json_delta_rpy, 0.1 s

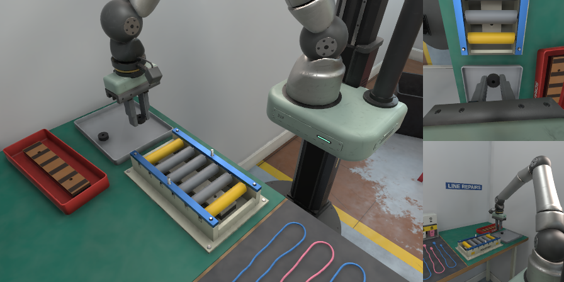R 497 -173 102, 0 -1 -100, 100 10 0, 24. Base. Camera 786 392 539, -52 -57 -64, -73 68 -1

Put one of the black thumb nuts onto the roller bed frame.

{"arm": {"position": {"x": -7.6, "y": 20.1, "z": 0.2}, "rotation": {"roll": 0.1, "pitch": 0.1, "yaw": 12.5}, "grip": 0.00}}
